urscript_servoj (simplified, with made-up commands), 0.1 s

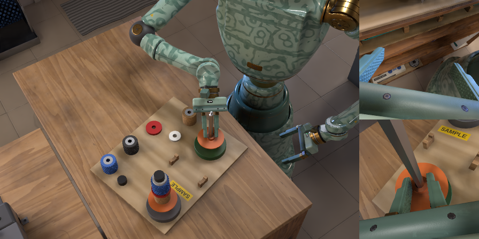R joints 64 31 -87 118 33 -75 -93, 490 -12 947, 69 40 -61, 51 -86 1, 25. L joints -15 49 -27 105 98 -32 110, 291 203 737, 35 -70 -63, -91 -42 -4, 110. Torso joints 353. Base. Camera 1275 352 2196, -51 -31 -80, -48 88 -4
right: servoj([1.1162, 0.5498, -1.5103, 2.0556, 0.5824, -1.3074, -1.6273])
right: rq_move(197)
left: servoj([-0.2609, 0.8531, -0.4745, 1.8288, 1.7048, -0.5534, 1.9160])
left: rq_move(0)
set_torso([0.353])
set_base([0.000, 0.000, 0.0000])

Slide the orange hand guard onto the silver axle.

right: servoj([1.1163, 0.5493, -1.5107, 2.0538, 0.5821, -1.3059, -1.6278])
right: rq_move(104)
